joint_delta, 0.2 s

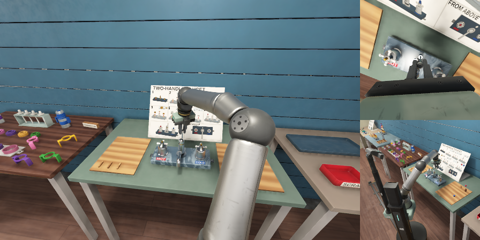R joints -103 -35 -116 85 -32 70 4, 509 -320 157, 17 -4 -99, -26 -96 0, 14. Torso joints 377. Base. Camera 4 94 595, 68 -54 -49, -62 -79 0

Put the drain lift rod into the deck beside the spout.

R501500500502500498500510 B500500500
